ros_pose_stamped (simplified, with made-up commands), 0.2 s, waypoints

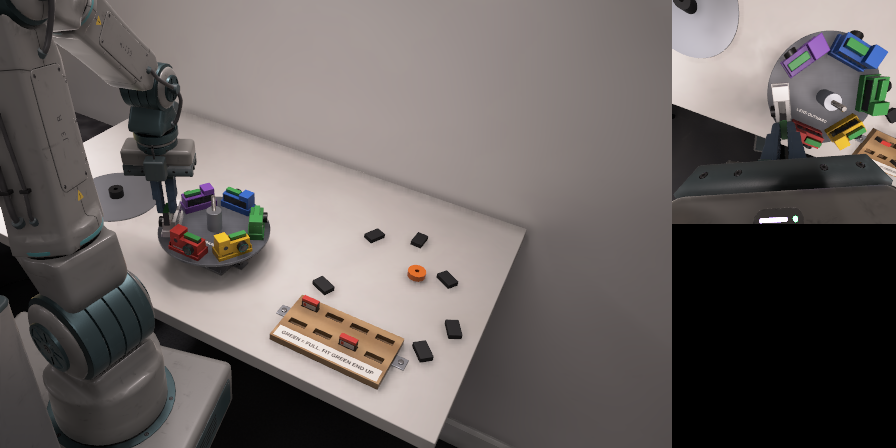R 396 79 134, 0 -3 -100, 28 -96 3, 9. Camera -363 -355 759, 78 14 -61, 23 -97 8
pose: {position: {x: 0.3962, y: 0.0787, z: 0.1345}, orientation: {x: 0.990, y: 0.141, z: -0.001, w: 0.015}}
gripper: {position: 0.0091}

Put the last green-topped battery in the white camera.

pose: {position: {x: 0.3971, y: 0.0785, z: 0.1301}, orientation: {x: 0.990, y: 0.140, z: -0.001, w: 0.014}}
gripper: {position: 0.0000}
